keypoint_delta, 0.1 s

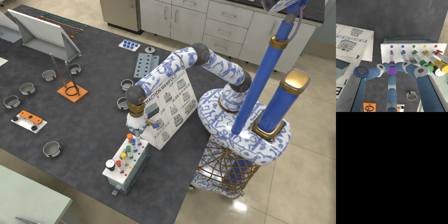R -106 864 569, -3 100 0, -82 -3 -57, 14, tips 0 -14 146, 13 8 146, -14 8 146. Base. Camera 1924, 3 78 63, 100 -4 0

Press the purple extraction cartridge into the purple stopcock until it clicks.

R500511500488500492512501508t500515492i479491488m520488487 B500500500
